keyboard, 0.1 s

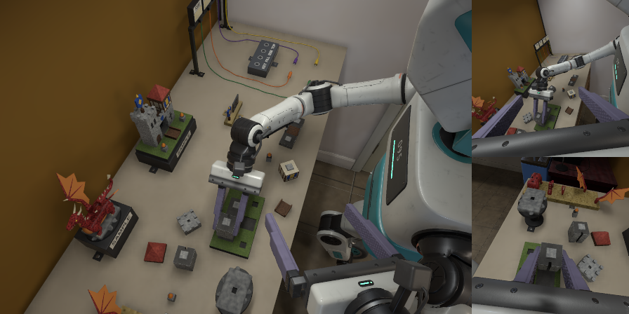R -27 804 297, -20 76 -62, -95 -1 30, 44. L 122 493 196, -20 47 86, 98 11 17, 128. Base. Camera 1715, 0 84 54, 100 0 0

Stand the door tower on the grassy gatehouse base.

R> f2 s1 x10
